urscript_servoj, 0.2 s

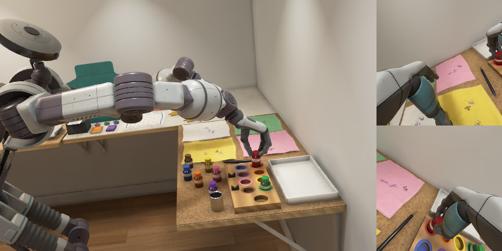R joints -44 143 56 83 67 -49 73, 931 -247 90, 0 1 -100, 98 -21 0, 18, tips 21 36 153, 30 75 155, 5 74 155. L joints 90 20 -43 96 29 -98 42, 854 47 187, 0 0 -100, -100 0 0, 119, tips 22 14 152, 30 -130 154, 6 -130 154. Torso joints 375. Base. Camera 414 -1594 759, 17 92 -34, 97 -23 -13
servoj([-0.7717, 2.4883, 0.9787, 1.4551, 1.1631, -0.8497, 1.2775]) # right
rq_move(217) # right
set_thumb([0.021, 0.036, 0.153]) # right
set_index([0.030, 0.075, 0.155]) # right
set_middle([0.005, 0.074, 0.155]) # right
servoj([1.5715, 0.3502, -0.7441, 1.6717, 0.5102, -1.7133, 0.7401]) # left
rq_move(0) # left
set_thumb([0.022, 0.014, 0.152]) # left
set_index([0.030, -0.130, 0.154]) # left
set_middle([0.006, -0.130, 0.154]) # left
set_torso([0.375])
set_base([0.000, 0.000, 0.0000])

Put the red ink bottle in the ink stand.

servoj([-0.7782, 2.4902, 0.9758, 1.4530, 1.1562, -0.8440, 1.2844]) # right
rq_move(248) # right
set_thumb([0.022, 0.049, 0.150]) # right
set_index([0.030, 0.064, 0.152]) # right
set_middle([0.006, 0.071, 0.153]) # right
